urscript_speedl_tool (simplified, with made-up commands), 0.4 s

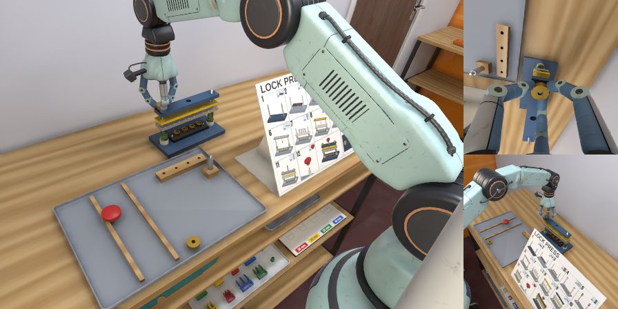R -154 462 748, -1 100 0, -38 0 93, 23, tips 0 -20 145, 14 11 146, -17 13 146. Base. Camera 612, 6 64 77, 100 -9 0

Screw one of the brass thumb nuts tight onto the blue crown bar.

speedl(in_tool([0.000, -0.001, 0.001, 0.00, -0.01, 2.09]), a=5)
rq_move(241)
set_thumb([0.000, 0.000, 0.000])
set_index([0.000, 0.000, 0.000])
set_middle([0.000, 0.000, 0.000])
set_base([0.000, 0.000, 0.000])
